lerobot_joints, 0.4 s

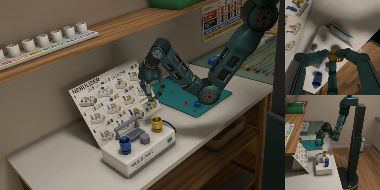R joints -58 28 120 -30 -112 -157, 344 322 213, 3 0 -100, -97 -26 -3, 16, tips 0 -16 152, 14 8 152, -14 8 152. Torso joints 711. Base. Camera -641 886 827, 78 -41 -47, -52 -84 -13
{"j1.pos": -58.0, "j2.pos": 27.5, "j3.pos": 120.2, "j4.pos": -29.5, "j5.pos": -112.1, "j6.pos": -157.1, "grip.pos": 11, "thumb_x.pos": 0.0, "thumb_y.pos": -16.2, "thumb_z.pos": 152.0, "index_x.pos": 14.1, "index_y.pos": 8.2, "index_z.pos": 152.3, "middle_x.pos": -14.2, "middle_y.pos": 8.2, "middle_z.pos": 152.2, "t1.pos": 711.3, "forward.pos": 0.0, "left.pos": 0.0, "turn_left.pos": 0.0}

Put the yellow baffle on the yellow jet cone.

{"j1.pos": -64.9, "j2.pos": 22.8, "j3.pos": 120.3, "j4.pos": -26.5, "j5.pos": -108.6, "j6.pos": -155.8, "grip.pos": 1, "thumb_x.pos": 0.0, "thumb_y.pos": -8.8, "thumb_z.pos": 148.5, "index_x.pos": 5.2, "index_y.pos": 1.2, "index_z.pos": 147.2, "middle_x.pos": -5.2, "middle_y.pos": 1.2, "middle_z.pos": 147.2, "t1.pos": 711.3, "forward.pos": 0.0, "left.pos": 0.0, "turn_left.pos": 0.0}
